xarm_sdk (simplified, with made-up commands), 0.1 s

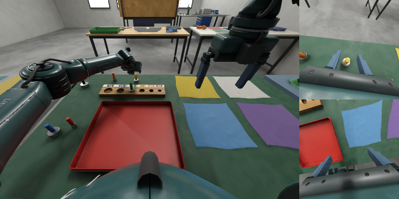R 365 -201 258, 0 0 -100, 0 -100 0, 110. L 757 95 89, 71 -11 -70, -15 -99 0, 49. Base. Head 0 43. Camera 112 0 430, 73 0 -68, 0 -100 0
right.set_servo_cartesian([365.1, -200.6, 258.4, 180.0, 0.0, 0.0])
right.set_gripper_position(850)
left.set_servo_cartesian([757.0, 95.5, 89.3, 179.8, -45.6, -8.4])
left.set_gripper_position(381)
base.move(0.0, 0.0, 0.0)
head.move(0.1, 43.0)

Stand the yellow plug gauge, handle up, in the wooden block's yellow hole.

right.set_servo_cartesian([365.1, -200.7, 258.4, 180.0, 0.0, 0.0])
left.set_servo_cartesian([756.5, 95.5, 89.2, 179.9, -45.6, -8.3])
base.move(-0.1, 0.0, 0.0)
